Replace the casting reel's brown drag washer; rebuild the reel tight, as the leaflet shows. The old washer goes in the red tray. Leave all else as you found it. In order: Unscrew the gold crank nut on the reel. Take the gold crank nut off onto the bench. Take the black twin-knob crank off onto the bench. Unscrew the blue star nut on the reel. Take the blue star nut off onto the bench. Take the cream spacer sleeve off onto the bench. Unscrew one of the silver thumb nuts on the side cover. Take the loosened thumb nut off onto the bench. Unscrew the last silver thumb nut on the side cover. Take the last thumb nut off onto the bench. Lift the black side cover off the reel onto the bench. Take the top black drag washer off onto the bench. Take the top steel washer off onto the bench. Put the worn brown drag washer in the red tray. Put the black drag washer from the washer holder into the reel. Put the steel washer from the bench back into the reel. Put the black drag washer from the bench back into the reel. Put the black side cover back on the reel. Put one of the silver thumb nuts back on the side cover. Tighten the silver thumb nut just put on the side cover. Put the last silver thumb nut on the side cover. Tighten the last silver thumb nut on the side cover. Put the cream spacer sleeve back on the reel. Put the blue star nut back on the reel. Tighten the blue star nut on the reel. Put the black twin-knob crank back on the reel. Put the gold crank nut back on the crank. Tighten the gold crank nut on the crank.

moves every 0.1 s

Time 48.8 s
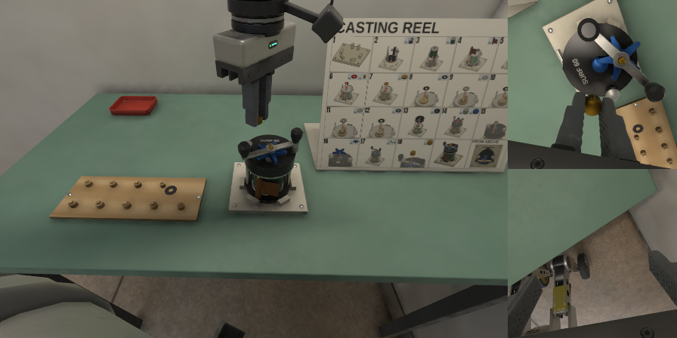C544 R617531278500600500593500463110e624504211 L500545327500600500433500425016e432480306 E522545

L477508548500528500500e488521512
L476513549500529500500e491521512
L476517548501529501500
L478521546501529500500
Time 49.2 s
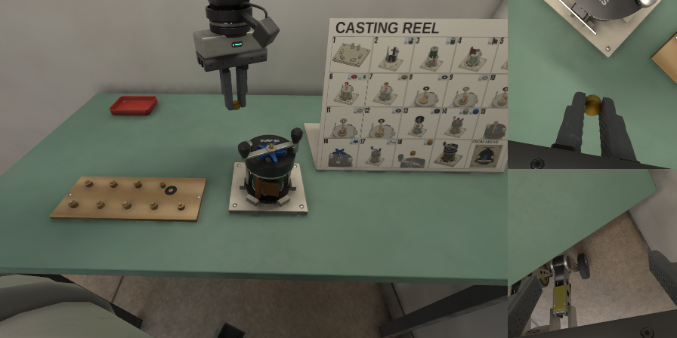C544 R617531278500600500593500463110e624504212 L490552348500600500408500460016e428490311 E522545

L480526543501529500500
L481532540501529500500
L483537535501529500500
L487543527501528500500e504523510
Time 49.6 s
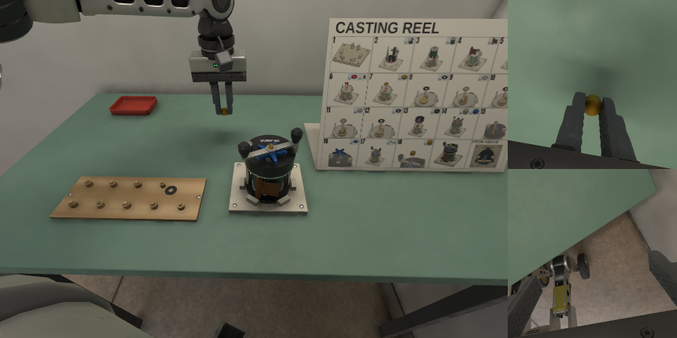C544 R617531278500600500593500463110e624504211 L482567365500600500400500502016e428501317 E522545

L491545519500527500500e506521509
L496538511500521500500
L499529504501513500500
L500518500501506500500
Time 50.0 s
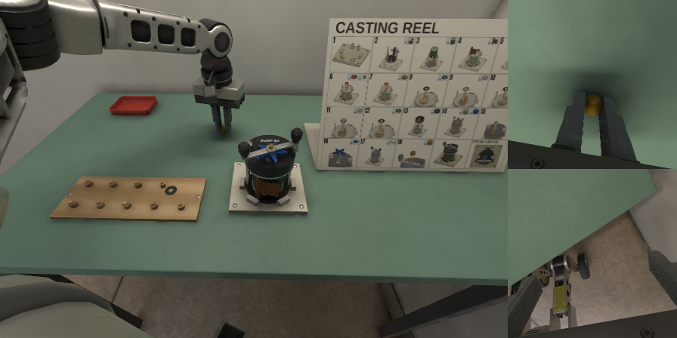C544 R617531278500600500593500463110e624504212 L480582369500600500404500529016e430509320 E522545

L500510500
L501504500
L501501500500500500510
hold
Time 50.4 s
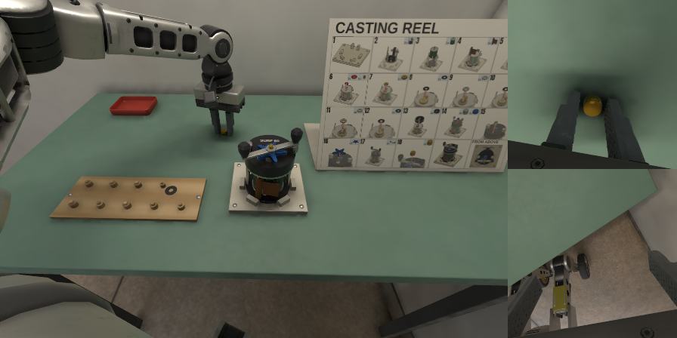C544 R617531278500600500593500463110e624504212 L480584369500600500404500529026e430510320 E522545

hold
hold
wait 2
L500490500
L501478498500501500500
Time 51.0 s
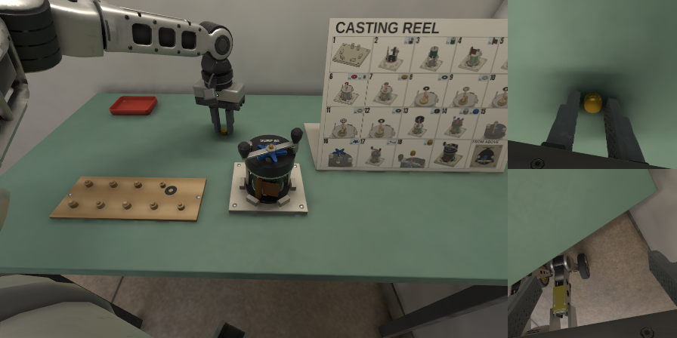C544 R617531278500600500593500463110e624504211 L480581369500600500404500529026e430510320 E522545

L505468489500506500500
L510463480500512500500e494480492
L514463470500516500500
L517466463500518500500
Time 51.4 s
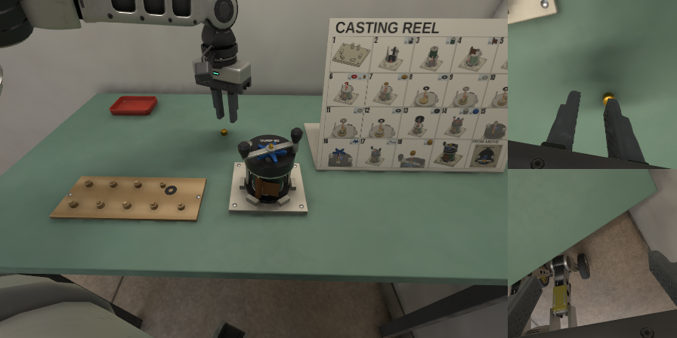C544 R617531278500600500593500463110e624504212 L485565358500600501412500547026e427502317 E522545

L519470460500519500500
L521472458499520500500
L522475456499520500500e504484494
L522477456500520500500e507483494
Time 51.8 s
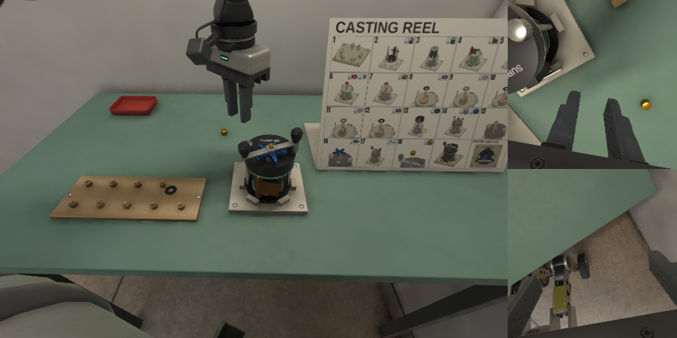C544 R617531278500600500593500463110e624504212 L494553340500600501430500571026e426495314 E522545

L522479455500520500500e509485496
L522481455499519500500e512487497
L521485457499518500500e514488497
L520490460499516500500
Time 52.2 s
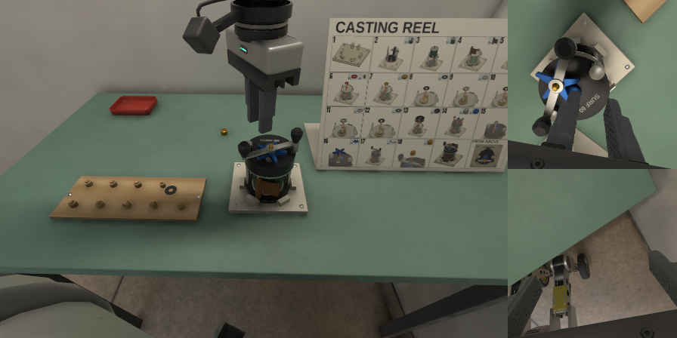C544 R617531278500600500593500463110e624504212 L504546320500600500453500588026e431489312 E522545

L515496471500512500500
L509501482500508500500
L504503492499504500500
hold
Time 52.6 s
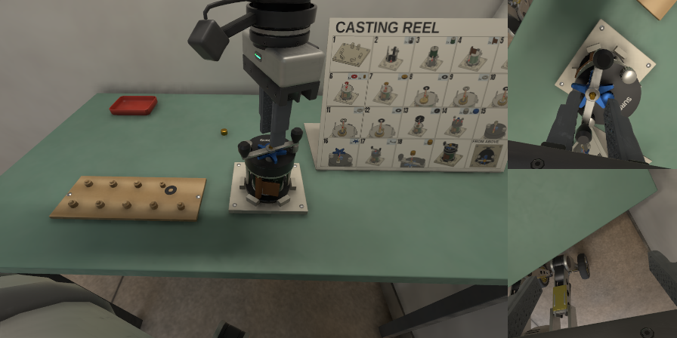C544 R617531278500600500593500463110e624504212 L507546313500600500463500593026e435488312 E522545

L500500500
hold
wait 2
L500508501
L500516501500501500500
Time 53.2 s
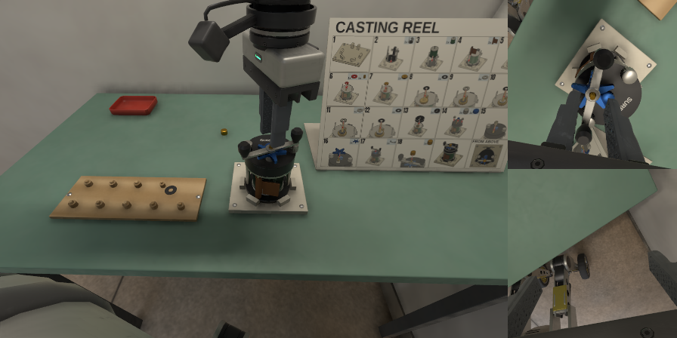C544 R617531278500600500593500463110e624504212 L507547314500600500462500593026e435488313 E522545

L500515500
L500510500
hold
L500501500
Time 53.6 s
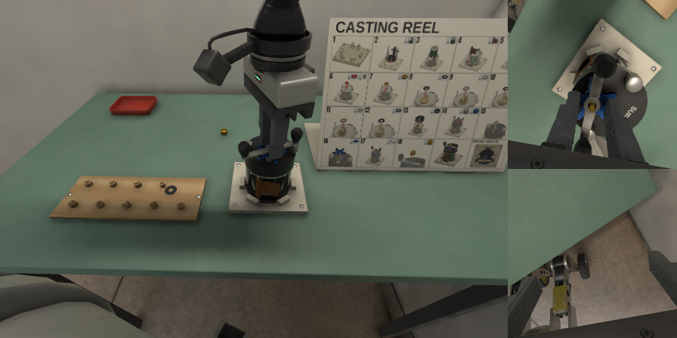C544 R617531278500600500593500463110e624504212 L507552314500600500463500593026e435490314 E522545

L500500500500500500474
hold
hold
hold
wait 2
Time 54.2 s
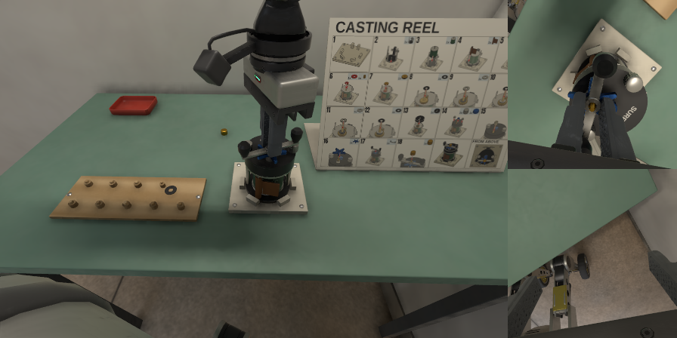C544 R617531278500600500593500463110e624504212 L507552314500600500463500593016e435490314 E522545

L500500500500524500500e500502502
L500499500500548500500
L500499500500556500500
L500499500500552500500e499510504
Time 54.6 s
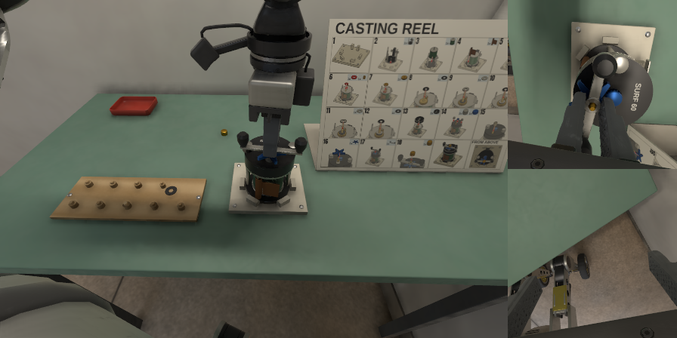C544 R617531278500600500593500463110e624504211 L507552314500600500529500596016e435494316 E522545

L500498500500533500500
L500496500
L500497500
hold
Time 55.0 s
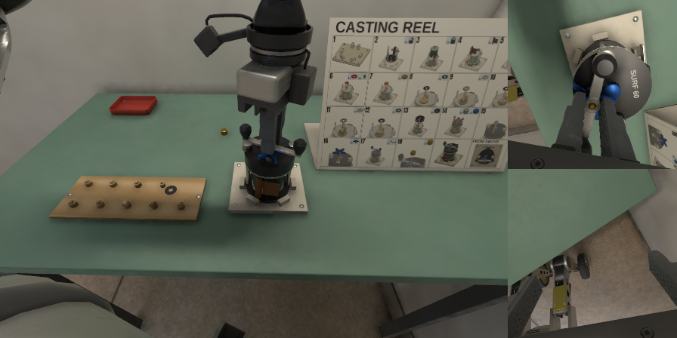C544 R617531278500600500593500463110e624504212 L507550314500600500546500589016e435494316 E522545

hold
L499491501
L496484504500501500500
L487485513501507500500
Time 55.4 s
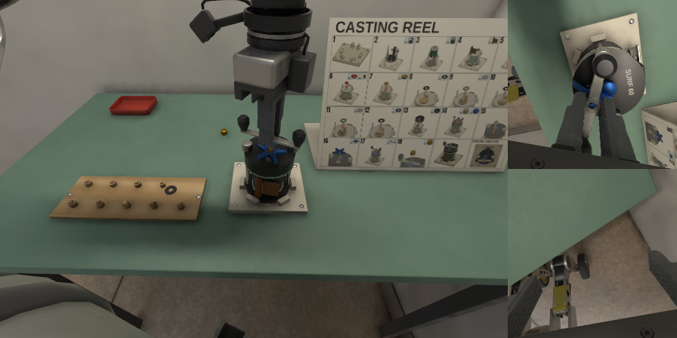C544 R616531278500600500593500463110e624504212 L506546315500600500548500588016e434494315 E522545

L476491523500515500500
L466499532500522500500e470513497
L461508538500528500500e468517496
L461518538500531500500e470521496
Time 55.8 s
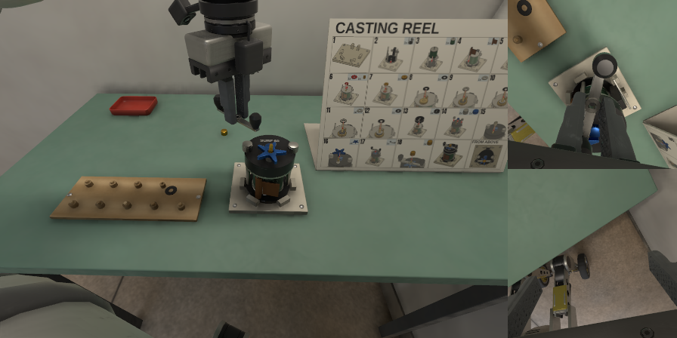C544 R617531278500600500593500463110e624504212 L491547330501600500576500565016e422499314 E522545

L463527536500531500500
L468537532501531500500
L473544526501531500500
L481550519501531501500
